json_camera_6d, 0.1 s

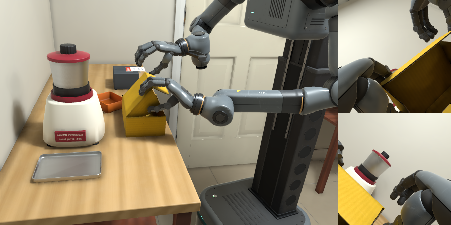R -79 -158 1035, -67 73 13, -64 -49 -59, 45, tips 17 16 124, 26 78 125, 6 78 125, -15 78 121. L -63 -42 898, -93 32 21, 36 91 23, 47, tips 16 -14 124, 26 -78 125, 6 -77 125, -15 -73 121. Base. Camera 462, 5 -91 -42
{"right": {"position": [-0.079, -0.158, 1.035], "rotation": [0.366, 0.475, -0.800, -0.644, -0.491, -0.587], "gripper": 0.045, "thumb": [0.017, 0.016, 0.124], "index": [0.026, 0.078, 0.125], "middle": [0.006, 0.078, 0.125], "ring": [-0.015, 0.078, 0.121]}, "left": {"position": [-0.063, -0.042, 0.898], "rotation": [0.114, -0.284, 0.952, 0.359, 0.905, 0.227], "gripper": 0.047, "thumb": [0.016, -0.014, 0.124], "index": [0.026, -0.078, 0.125], "middle": [0.006, -0.077, 0.125], "ring": [-0.015, -0.073, 0.121]}, "base": [0.000, 0.000, 0.000]}

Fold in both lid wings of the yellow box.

{"right": {"position": [-0.073, -0.164, 1.028], "rotation": [0.294, 0.447, -0.845, -0.760, -0.426, -0.490], "gripper": 0.046, "thumb": [0.017, 0.016, 0.124], "index": [0.026, 0.079, 0.125], "middle": [0.006, 0.078, 0.125], "ring": [-0.016, 0.078, 0.121]}, "left": {"position": [-0.064, -0.042, 0.899], "rotation": [0.114, -0.285, 0.952, 0.358, 0.905, 0.228], "gripper": 0.046, "thumb": [0.016, -0.014, 0.124], "index": [0.027, -0.077, 0.125], "middle": [0.006, -0.076, 0.125], "ring": [-0.015, -0.073, 0.121]}, "base": [0.000, 0.000, 0.000]}
